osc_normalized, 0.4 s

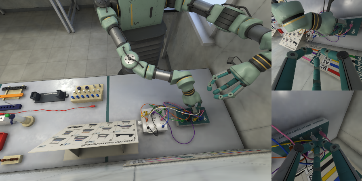R 684 155 91, 49 37 -79, 62 48 61, 1, tips 0 -7 147, 8 5 147, -8 5 147. L 678 138 319, 11 -60 -79, -14 78 -61, 27, tips 0 21 146, 19 -11 147, -19 -11 146. Base. Camera 802 -242 777, -44 12 -89, 28 96 0

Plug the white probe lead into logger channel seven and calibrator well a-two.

[-0.012, -0.010, -0.081, 0.000, 0.000, 0.000, 1.00, 0.000, 0.035, -0.008, -0.025, -0.015, -0.015, 0.034, -0.019, -0.013, 0.000, 0.000, 0.000, 0.000, 0.000, 0.000, 0.61, 0.000, 0.000, 0.000, 0.000, 0.000, 0.000, 0.000, 0.000, 0.000, 0.000, 0.000, 0.000]
